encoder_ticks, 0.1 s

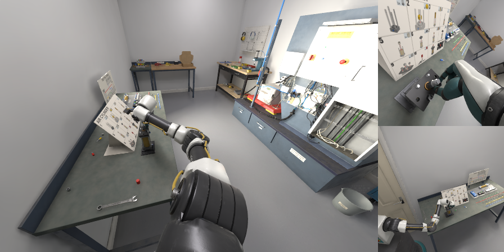R joints 20 62 82 36 -76 39, 457 -661 1039, 1 0 -100, 69 -72 1, 6, tips 18 31 124, 16 61 126, 7 45 70, -10 42 62, -21 40 56. Torso joints 391. Base. Head -74 35. Camera 22 -92 1510, 21 -79 -58, -96 -27 1
2279,2751,2983,2462,1185,2492,6,18,31,124,16,61,126,7,45,70,-10,42,62,-21,40,56,391,0,0,2048,1200,2444

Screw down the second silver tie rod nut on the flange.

2280,2751,2983,2462,1184,2491,7,8,31,124,25,60,126,7,45,69,-10,42,62,-21,41,56,391,0,0,2048,1201,2445
